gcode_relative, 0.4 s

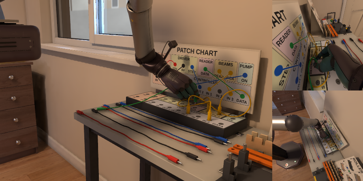R 668 -160 82, 64 -23 -73, -34 -94 0, 1, tips 15 35 124, 16 58 125, 7 45 66, -10 42 60, -22 41 54. Base. Camera -98 -701 332, 64 73 -25, 75 -66 1

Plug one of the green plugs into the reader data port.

G91 G1 X0.0 Y0.4 Z-7.1 A-0.4 B0.3 C0.0 S0.0
